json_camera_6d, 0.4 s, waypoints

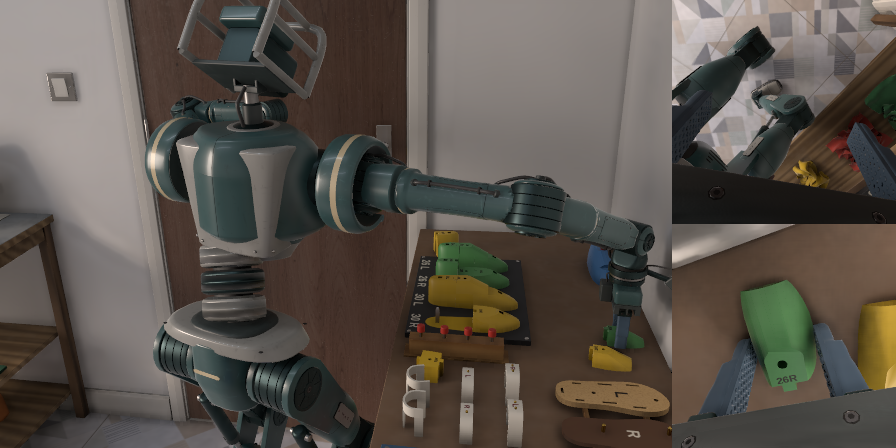R 561 219 1317, 4 93 36, -28 35 -89, 47. L -138 -58 1599, 5 93 36, 97 -13 21, 110. Base. Camera 716, -4 -93 -36
{"right": {"position": [0.561, 0.219, 1.317], "rotation": [0.959, 0.067, -0.275, -0.281, 0.353, -0.892], "gripper": 0.047}, "left": {"position": [-0.138, -0.058, 1.599], "rotation": [-0.239, -0.339, 0.910, 0.970, -0.130, 0.206], "gripper": 0.110}, "base": [0.000, 0.000, 0.000]}

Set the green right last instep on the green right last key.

{"right": {"position": [0.560, 0.196, 1.308], "rotation": [0.961, 0.068, -0.269, -0.275, 0.359, -0.892], "gripper": 0.034}, "left": {"position": [-0.137, -0.059, 1.599], "rotation": [-0.237, -0.335, 0.912, 0.970, -0.128, 0.205], "gripper": 0.110}, "base": [0.000, 0.000, 0.000]}
